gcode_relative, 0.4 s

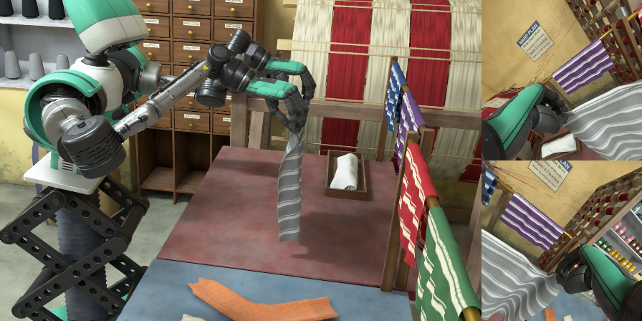R 596 -248 1139, 42 -7 -90, 89 -14 43, 0, tips 14 43 122, 21 56 125, 4 56 125, -13 52 122, -28 54 109. L 619 -40 1137, 42 0 -91, -91 0 -42, 0, tips 15 -42 122, 21 -56 125, 4 -57 124, -12 -52 122, -28 -54 109. Base. Camera 563 -1357 1513, -7 92 -39, 100 9 3

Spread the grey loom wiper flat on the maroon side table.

T2 G91 G1 X0.0 Y0.0 Z0.0 A0.0 B0.0 C0.0 S0.4
